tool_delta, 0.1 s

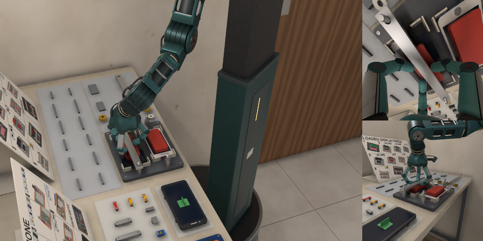R -144 993 1079, 0 100 0, 77 0 -64, 38, tips 0 -27 137, 24 14 136, -24 14 136. Base. Camera 1030, 2 63 77, 100 -3 0

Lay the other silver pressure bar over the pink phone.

R502498483500500500499t500500499i500500500m500500500 B500500500
